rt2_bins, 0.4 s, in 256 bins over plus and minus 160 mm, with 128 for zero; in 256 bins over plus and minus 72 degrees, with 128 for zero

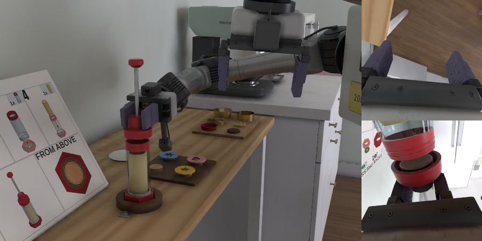R 606 -55 1072, 59 80 -9, -80 59 -1, 36. L 461 216 1187, 4 -9 -100, -93 37 -7, 94. Base. Camera 723 804 1312, -23 -93 -28, -97 24 -1

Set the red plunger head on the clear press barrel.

0 128 128 126 128 128 128 183 128 128 128 128 128 128 0 128 128 128
